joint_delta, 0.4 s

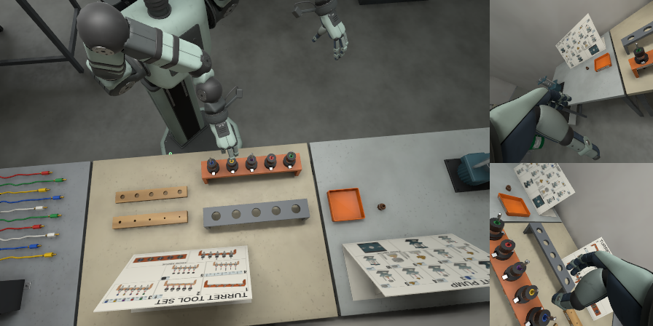R joints 155 2 46 128 53 -8 43, 434 -103 285, 0 -1 -100, 91 -41 1, 46, tips 12 10 105, 20 69 106, 5 69 106, -8 34 55. L joints 156 -14 -59 124 -56 -11 -15, 430 346 354, 0 0 -100, -100 0 0, 81, tips 13 10 103, 18 -89 104, 3 -89 105, -11 -90 102. Torso joints 758. Base. Camera 711 -310 1087, -24 24 -94, 71 71 0

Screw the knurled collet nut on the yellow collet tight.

done
